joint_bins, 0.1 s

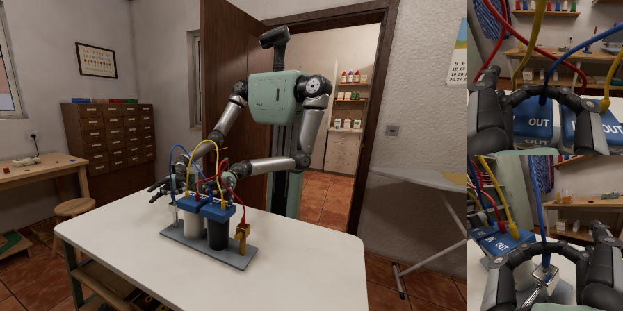R joints 27 10 -18 53 -41 19 96, 716 -21 172, 63 78 -3, 78 -63 -5, 0, tips 0 -9 129, 23 77 145, 0 3 129, -23 77 145. L joints 8 1 -39 84 56 -6 91, 662 146 214, 95 31 -3, 31 -95 -4, 0, tips 0 8 131, 23 -78 145, 0 -7 134, -23 -78 145. Torso joints 896. Base. Camera 1098 672 521, -70 -67 -25, -69 72 2

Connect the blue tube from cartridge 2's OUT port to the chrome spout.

126 128 129 131 128 127 128 0 128 129 126 128 128 128 128 126 125 128 128 128 129 129 127 128 129 127 129 0 128 128 128 128 128 128 128 128 128 128 128 128 128 128 128 128
